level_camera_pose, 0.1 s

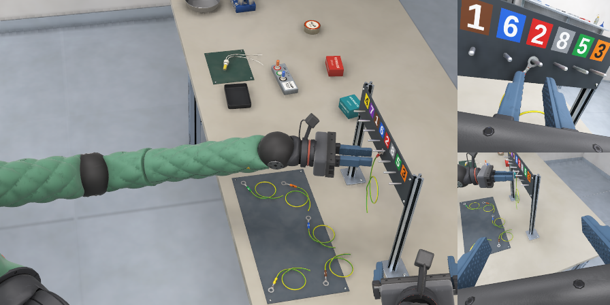R 351 1045 797, 21 40 89, 95 -29 -9, 110. L 351 1216 1242, 99 -4 -12, -12 -6 -99, 23. Camera 1466, 2 70 72, 100 -3 0
R588761449521540589595471491110 L588804561599496488488494401023

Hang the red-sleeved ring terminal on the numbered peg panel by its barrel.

L580803559599496488488494401023
